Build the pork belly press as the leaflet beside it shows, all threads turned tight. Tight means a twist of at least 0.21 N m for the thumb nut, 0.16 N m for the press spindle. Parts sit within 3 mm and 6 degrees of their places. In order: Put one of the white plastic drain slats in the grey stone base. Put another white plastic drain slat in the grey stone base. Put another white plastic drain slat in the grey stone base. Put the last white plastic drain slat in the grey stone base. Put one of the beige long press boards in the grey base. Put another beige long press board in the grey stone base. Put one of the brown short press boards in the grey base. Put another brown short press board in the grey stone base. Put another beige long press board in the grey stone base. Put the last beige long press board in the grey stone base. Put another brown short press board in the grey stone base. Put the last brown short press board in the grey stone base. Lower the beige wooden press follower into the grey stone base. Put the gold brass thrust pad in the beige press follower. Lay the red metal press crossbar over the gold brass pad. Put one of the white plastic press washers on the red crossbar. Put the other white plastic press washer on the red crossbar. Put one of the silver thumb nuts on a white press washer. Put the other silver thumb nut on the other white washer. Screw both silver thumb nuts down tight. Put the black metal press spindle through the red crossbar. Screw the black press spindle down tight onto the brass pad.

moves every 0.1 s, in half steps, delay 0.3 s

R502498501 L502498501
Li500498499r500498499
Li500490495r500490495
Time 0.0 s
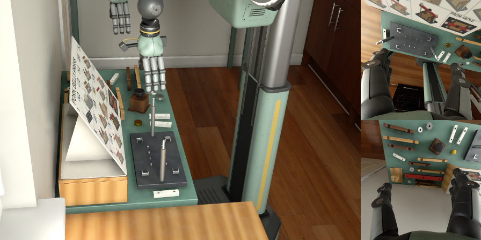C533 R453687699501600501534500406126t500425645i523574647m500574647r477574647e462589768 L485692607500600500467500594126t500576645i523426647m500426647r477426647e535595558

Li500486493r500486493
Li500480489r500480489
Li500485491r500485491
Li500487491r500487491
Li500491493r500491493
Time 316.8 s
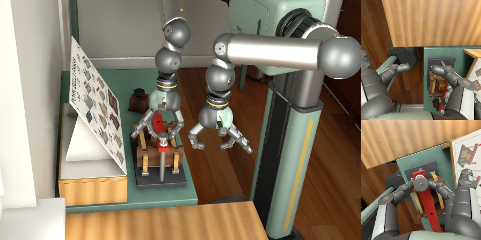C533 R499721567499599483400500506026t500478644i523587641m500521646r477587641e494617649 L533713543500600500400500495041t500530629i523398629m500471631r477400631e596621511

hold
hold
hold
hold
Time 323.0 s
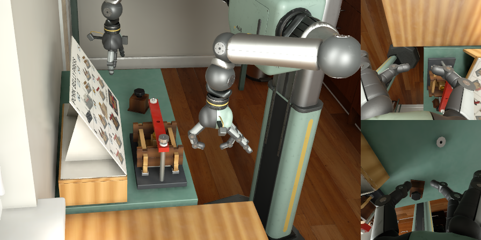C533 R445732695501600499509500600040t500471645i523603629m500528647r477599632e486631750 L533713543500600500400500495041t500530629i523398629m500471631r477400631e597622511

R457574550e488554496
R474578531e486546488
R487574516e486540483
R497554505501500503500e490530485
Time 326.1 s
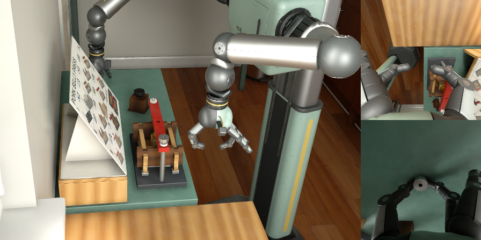C533 R431765710500600500519500598027t500476645i523595635m500521646r477596635e482650746 L533713543500600500400500495041t500530629i523398629m500471631r477400631e597622511

Ri500497502 Lt500534517m500465516
Ri500495503r500498501 Lt500536511m500462509
Lm500475502
Ri500497502r500498501 Lt500517498m500488499
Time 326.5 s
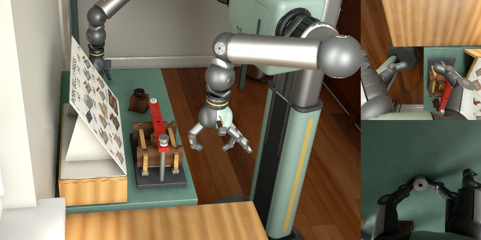C533 R431765710500600500519500598027t500476645i523589640m500521646r477589640e482650746 L533713543500600500400500495075t500545642i523398629m500452645r477400631e597622511

Ri500498501r500497502
Lt500505499
R502494501 L502496501
R503480499i500499500r500499500 L502484501
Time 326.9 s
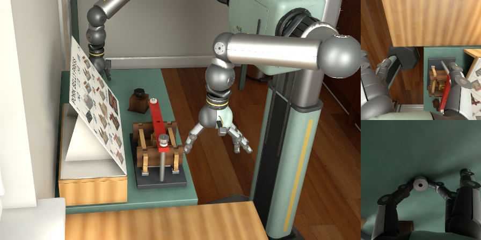C533 R431765710500600500519500598027t500476645i523585642m500521646r477587641e482650746 L533713543500600500400500495126t500573645i523398629m500426646r477400631e597622511

R506466497i500498501r500501499 L502472501500498500500
R520462488i500498501r500500499 L494476506500486500500
R537462477t500507498i500497501m500490497r500498501 L486486513500470500500t500498500m500502500r500497498
R556456464t500508497m500488496r500496502 L479496518500452500500t500495500m500506500
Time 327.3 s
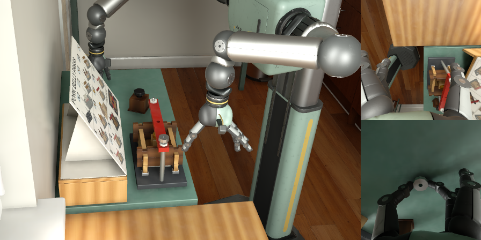C533 R432761710500600500519500598027t500476645i523583643m500521646r477584642e483649747 L533709543500600500400500494126t500576645i523398629m500426646r477400631e597620511

R569452455500496500500t500510497i500498501m500486495r500495502 L476502519500436500500t500492500m500509500
R576446448500480500500t500511496i500497501m500483494 L476504519500430500500t500490500m500510500e463490510
R578446444501464498500t500512496m500481493r500497501 L477502517499430502500t500490500m500510500e465490511
R579446442501456498500t500514495m500479492r500498501 L477502517499428502500t500491500m500510500e466496509
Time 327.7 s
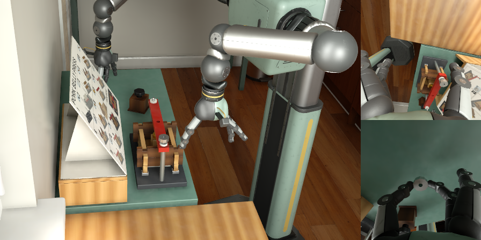C533 R443752703500600500518500598026t500477644i523580644m500521646r477581644e486646752 L528708547500600500408500461121t500571645i523398629m500432647r477398630e591619512

R576448439500452500500 L476502519500428500500t500493500m500511500e467498507
R572450434500450500500t500515495e482470470 L476502519500428500500t500494499m500511500e463502510
R569450430501450498500m500478492 L476502519500428500500t500494499m500512500e467496510
R567450427501450498500 L474502518502428501500t500493499m500512500e468482517
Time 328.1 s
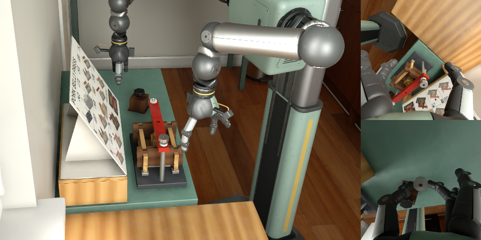C533 R459741690499600500487500599026t500477644i523577645m500520646r477578645e486641752 L523709551500600500442500419098t500560646i523398629m500445647r477397629e584617514

R562454422500450500500e469458436 L474500518501428503500t500492500m500512500e472480519
R558456418500450500500e470448420 L476500519499428502500t500491500m500512500
R554456416501450498500e472452412 L479502518500428500500t500491500m500512500
R548460410501450498500e474460409 L476502519500428500500t500491500m500506500
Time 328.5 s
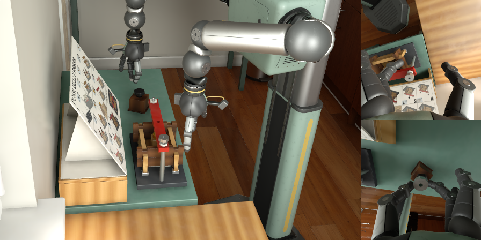C533 R473730674499600500451499587025t500478644i523577645m500521646r477578645e481633742 L517710555500600500493500400077t500553645i523398629m500459647r477397629e577615518

R544462406500450500500e479464405 L474500518500428500500t500491500m500505500
R539464405500450500500e486466399 L476500519502428501500t500491500m500504500
R535466405501452498500e491472398 L476500519501428503500t500490500
R529470409499456497500e498476406 L476500519499430502500t500489500e470496518
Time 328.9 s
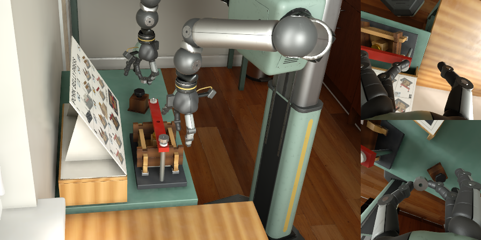C533 R484722654499600501422499562025t500478644i523577645m500521646r477578645e475623721 L511710559501600500546500411058t500544645i523398629m500468647r477397629e570615521

R522478417498464499500 L473498520500428500500t500498499m500505499r500501501e467490523
R513490439497478501500 L475498521500428500500t500496499i500504504m500509498r500505504e469498520
R508502459500490500500 L475500521500430500500t500498500i500499500m500499500r500499500e471504516
R505516482 L475500521499440502500t500499500m500498500r500499499
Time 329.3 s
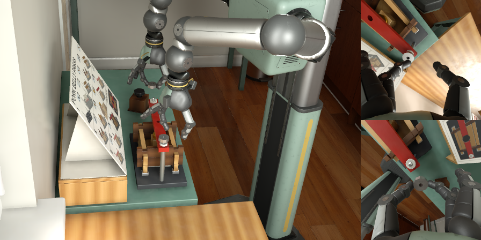C533 R490716634500600501406500533025t500478644i523577645m500521646r477578645e475617701 L505710563500600500585500448044t500534645i523398629m500472647r477398629e564615524

R503522495 L476502519499452502500t500496500m500495501
R502516501497500501500 L486512513500472500500t500497500
R501504503 L494518506
Rt500509497m500484494 L501512503i500498498
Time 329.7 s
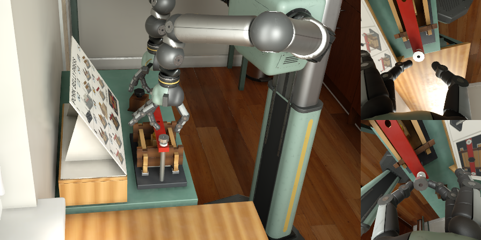C533 R491719628500600502404500529025t500478644i523577645m500521646r477578645e475618693 L500711567500600500600500491042t500533645i523399630m500473646r477398630e558616527

Rt500505499m500490497r500499500
hold
hold
Rr500501500
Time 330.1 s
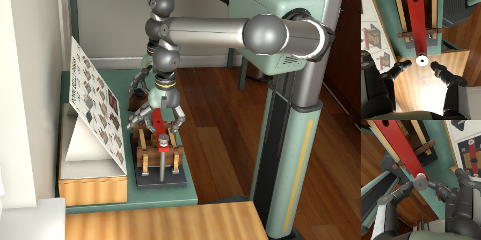C533 R491719628500600500404500528026t500477644i523577645m500521646r477577645e474619694 L499714568500600500600500495040t500530645i523399631m500472647r477398629e556618528

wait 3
L504498500
hold
hold
R501500503
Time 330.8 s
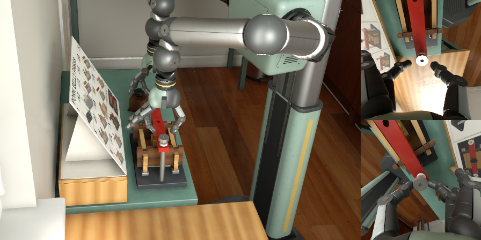C533 R491719628500600500404500528027t500476645i523577645m500521647r477578645e474619694 L499714568500600500600500495040t500530645i523399631m500472647r477398629e556618527

hold
hold
hold
R502500505
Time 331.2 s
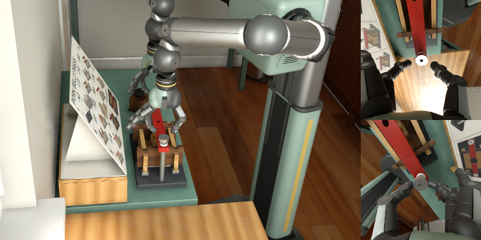C533 R490720628500600500404500528027t500476645i523577645m500521647r477578645e474619694 L499714567500600500600500495040t500530645i523399631m500472647r477398629e557618527

R501502507498500499500
R499502506
R500502504
R501504503
R502506501
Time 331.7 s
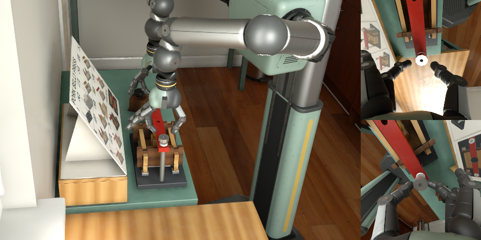C533 R490720629500600500404500528027t500476645i523577645m500521647r477578645e474620696 L499714567500600500600500495040t500530645i523399631m500472647r477398629e557618527

R502506501
R502510501t500508497m500488496
R502498501t500511497m500484495
Rt500510497
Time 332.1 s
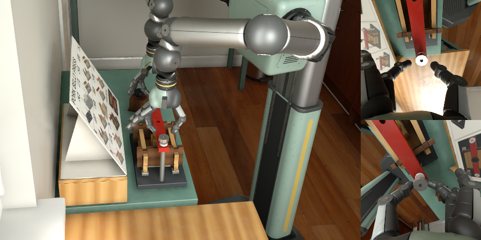C533 R490721629500600500404500528027t500476645i523577645m500521646r477578645e474620696 L499714567500600500600500495040t500530645i523399631m500472647r477398629e557618527

hold
hold
hold
hold
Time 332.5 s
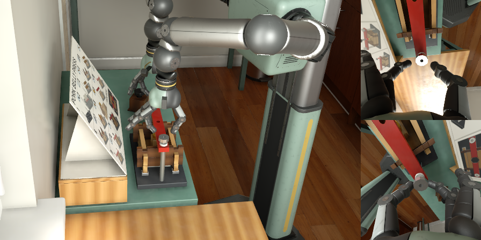C533 R490721629500600500404500528026t500477644i523577645m500521647r477578645e474620696 L499714567500600500600500495040t500530645i523399631m500472647r477398629e556618527

R504494500508500506500t500506499m500490497r500499500
R508490498515500510500e516472445
R507492495511500508500t500506498e514474457
Rt500507498r500501500e506490485
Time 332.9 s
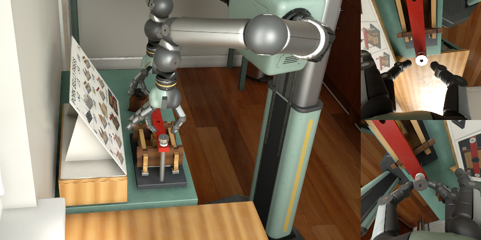C533 R490721629498600502404498528026t500477645i523577645m500521647r477578645e474619693 L499714568500600500600500495040t500530645i523399631m500472647r477398629e557618527

R503498504
Rt500509497m500488496
Rt500510497m500486495
Rt500512496m500484494
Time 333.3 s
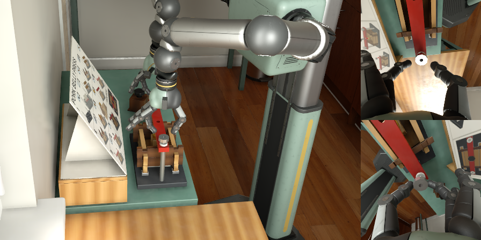C533 R491720629495600507404493528027t500476645i523577645m500521647r477578645e476616688 L499714567500600500600500495040t500530645i523399631m500472647r477398629e557618527

Rt500513496m500481493
R502498501t500514495m500479492
Rt500515495m500478491
R501502503498500499500
